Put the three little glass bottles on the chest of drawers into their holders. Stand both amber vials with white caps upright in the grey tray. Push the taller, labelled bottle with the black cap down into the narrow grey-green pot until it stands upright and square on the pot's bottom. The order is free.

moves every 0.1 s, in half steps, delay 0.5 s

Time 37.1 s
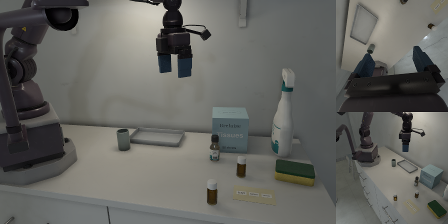C519 R505532429500600500551500414094e433461430

hold
R506510499500496500500
R515524500500492500500
R530546498500484500500
R544568496500474500461
R554584494500468500500
R558588492500466500500
R558590494500466500500
R558590494499466498500
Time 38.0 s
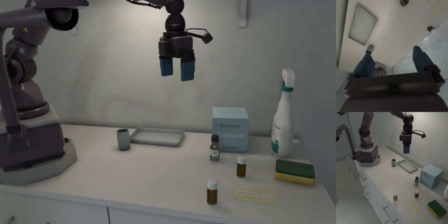C519 R508538429500600500556500417094e438464429

R557588495501466497500
R557586495502468499500
R548572494500472500500
R533552496499480498500
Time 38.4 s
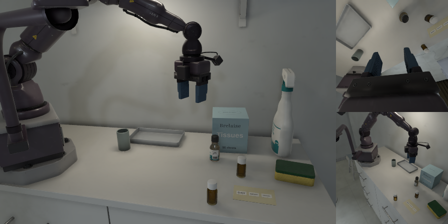C519 R521556428499600500575501434055e452479427

R520530500499488498500
hold
hold
hold
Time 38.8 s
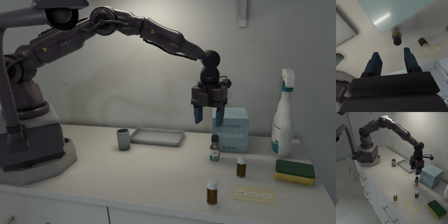C519 R532574426499600500588501453055e462499426

hold
R502514499
R503528501
R501530502
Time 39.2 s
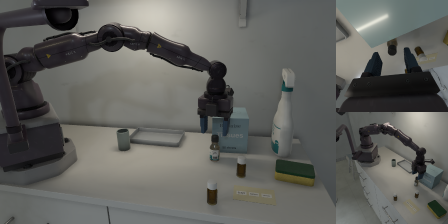C519 R534578426500600500591500458055e464504426

R501524502
R500516500
R500508500
R500502500
R500502500500500500460
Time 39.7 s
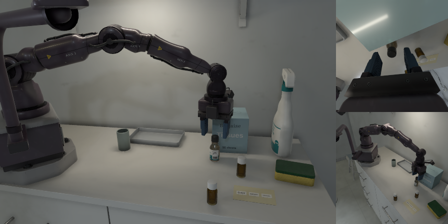C519 R535582426500600500591500458055e465507426

R500500500500500500460
R500500500500500500460
R500500500500500500477
hold
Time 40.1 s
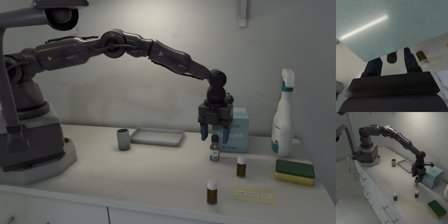C519 R535585427500600500591500458055e465509426

hold
hold
hold
R500482500
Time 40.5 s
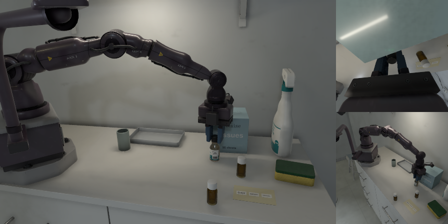C519 R535585427500600500591500458023e465509426

R498462501
R488436503
R475420509
R454422516
R434436523
R416454528
R409472532
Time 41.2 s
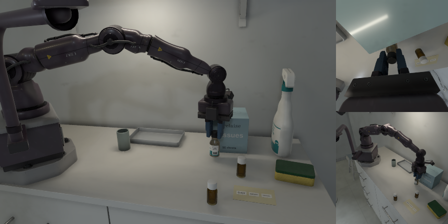C519 R534577427500600500591500458023e463502426

R405486531
R403494532
R403500532
R404502534
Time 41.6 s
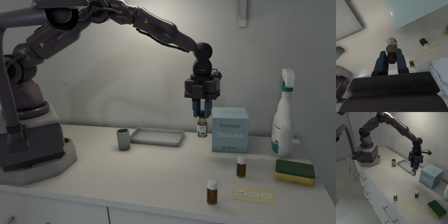C519 R521563431500600500591500458023e453481427

R404500534
R402500535
R403502532
R405502531
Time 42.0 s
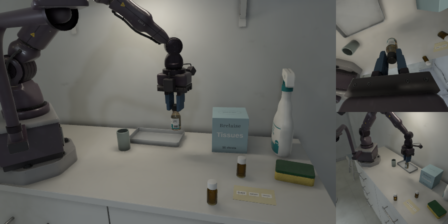C519 R500561438500600500591500458023e441467430

R407504532
R413508530
R434512523
R458514514
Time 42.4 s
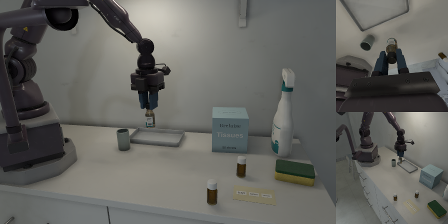C519 R478562445500600500591500458023e429458433

R481510506
R495502502
hold
hold
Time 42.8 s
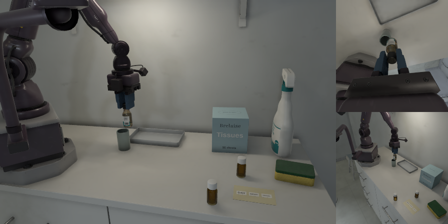C519 R460563451500600500591500458023e419454435

R500508500
R501514502
R500518500
R502524499
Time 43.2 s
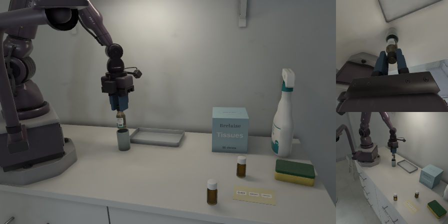C519 R458564452500600500591500458023e419454436

R500536500
R500548500
R500554500
R500552500
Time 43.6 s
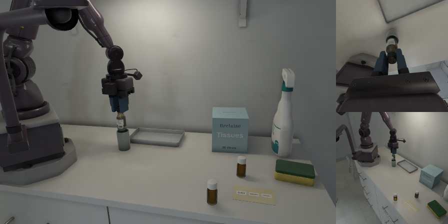C519 R458567452500600500591500458023e421455436

R500540500
R500528500
R500518500
R500510500
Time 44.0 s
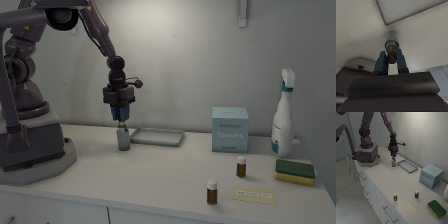C519 R458577452500600500591500458023e430460439

R500504500
hold
hold
R500500500
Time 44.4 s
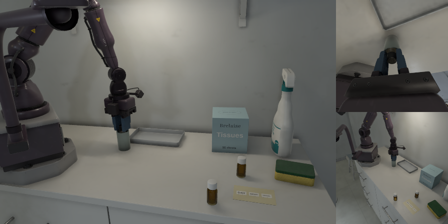C519 R458584452500600500591500458023e436464442

hold
hold
hold
R500500500
hold
hold
hold
R500500500500500500525
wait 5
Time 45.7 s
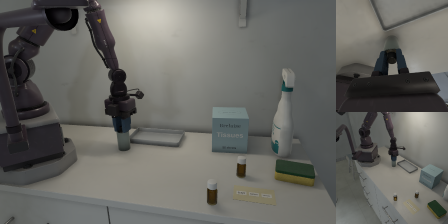C519 R458584452500600500591500458026e436464442

R501484497
R506468493
R524460470
R546464445500500500507
R561474429
R566486422
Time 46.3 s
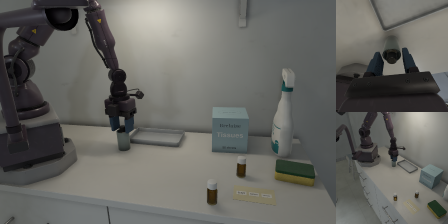C519 R458583452500600500591500458048e435463441

R567494420
R567498420
R567500420
R567500420
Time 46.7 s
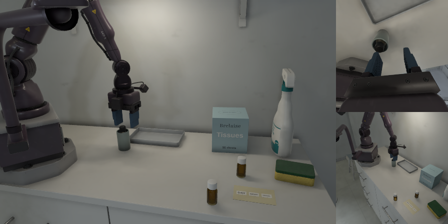C519 R467575442500600500591500458055e433461432

R567500420
R568500422
R568500422
R567500420
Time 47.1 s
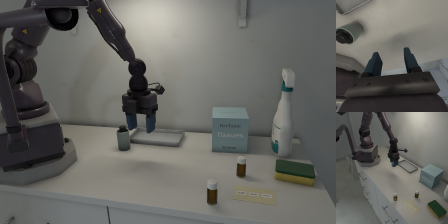C519 R482575424499600500591501458055e438465422

R567500420
R568502422
R568506422
R566512422e536574477
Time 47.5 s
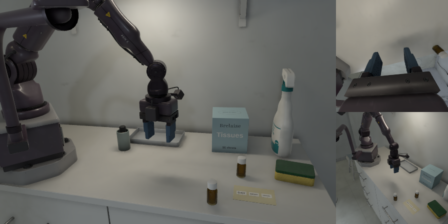C519 R497575407499600500591501458055e444473413

R563522426e538588481
R559532435e535600480
R540538456
R521538478
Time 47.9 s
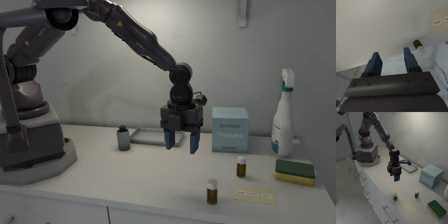C519 R511575390499600500591501458055e451485404

R508524492
hold
hold
hold
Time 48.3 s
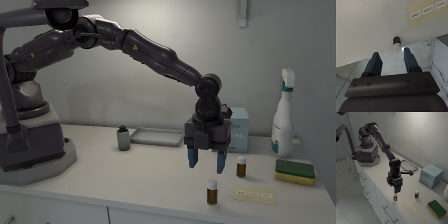C519 R523581376499600500591501458055e458505400

R503516501
R503530501
R500530500
R500524500
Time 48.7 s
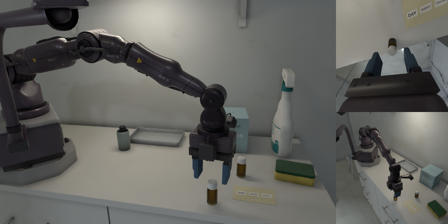C519 R524584375500600500591500458055e458508400

R500516500
R500510500
hold
hold
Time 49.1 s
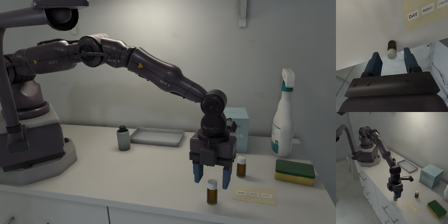C519 R524589375500600500591500458055e459512400

R500500500500500500460
R500500500500500500460
R500500500500500500460
R500500500500500500469
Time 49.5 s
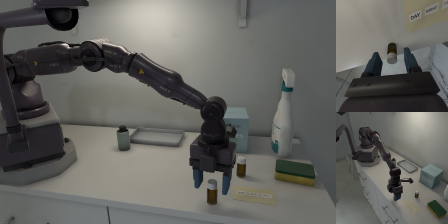C519 R524591375500600500591500458055e459514400

hold
hold
hold
hold
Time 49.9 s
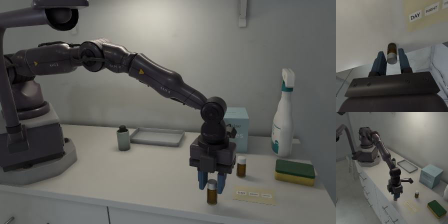C519 R524591375500600500591500458022e459514400

R499480503
R498462510
R488458538
R477464571
R471472592
R468484600
R467494602
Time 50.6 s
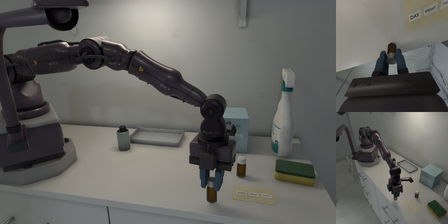C519 R524587376500600500591500458021e459509400

R468498602
R468500602
R467500602
R466500600
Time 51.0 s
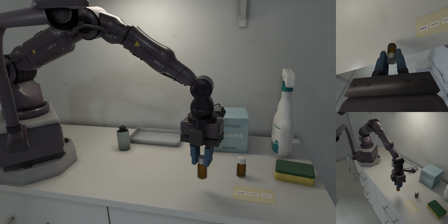C519 R518581394500600500591500458021e456492408

R468500600
R468500602
R468500602
R468500602
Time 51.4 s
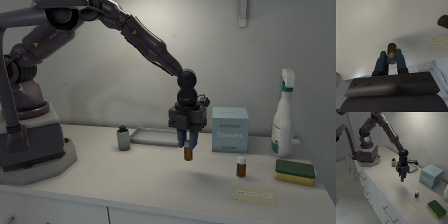C519 R511581416500600500591500458021e454483420

R468500600
R468504600
R469506593
R477508571
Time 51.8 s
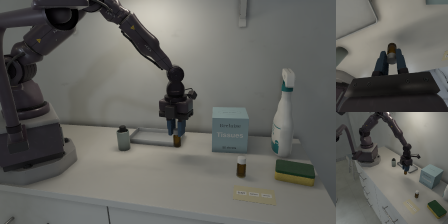C519 R504581438500600500591500458021e452479431

R486510548
R493506525
hold
R500500500
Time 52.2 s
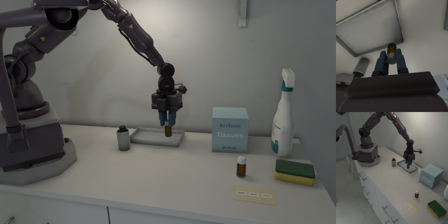C519 R496582459500600500591500458021e449477443

hold
R500502500
R500514500
R500526500
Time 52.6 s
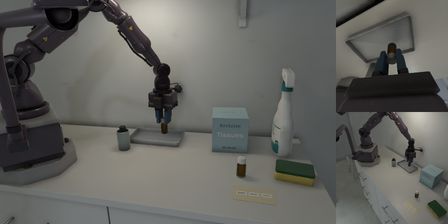C519 R494583466500600500591500458021e449478447

R499528498
R500524500
R500516500
R500510500
hold
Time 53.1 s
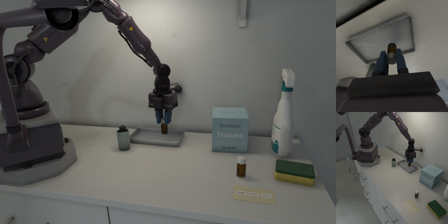C519 R494585466500600500591500458021e450480447

R500502500500500500525
hold
hold
hold
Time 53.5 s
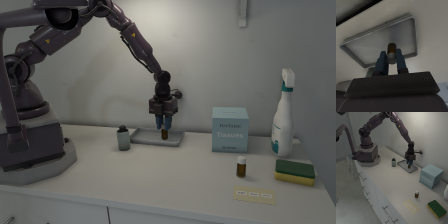C519 R494590466500600500591500458021e452482448

hold
hold
R500480500500500500508
R505462496501502497500
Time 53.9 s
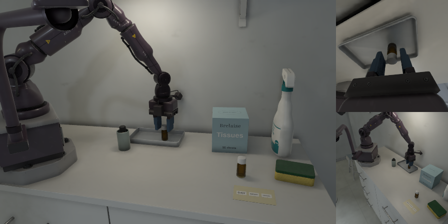C519 R494590466500600500591500458046e452483448

R522456475505508496500
R543460450509514491500
R561474431514518487500
R568490422516520486500
R570496416516522486500
R572498416515522485500
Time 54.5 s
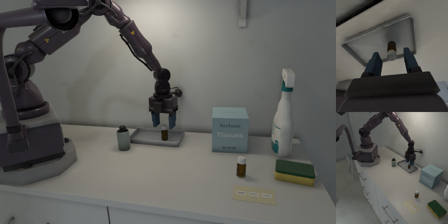C519 R495585465501600501590499457054e450479445

R573500417515522485500
R572500416515522485500
R570498416515522485500
R571498418515522485500
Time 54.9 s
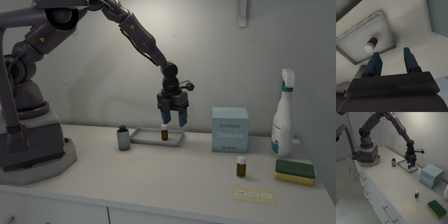C519 R509580450510599510583497444054e452479431

R573498417516522486500
R572498416518522486500
R570500416515522485500
R566502422513520485500
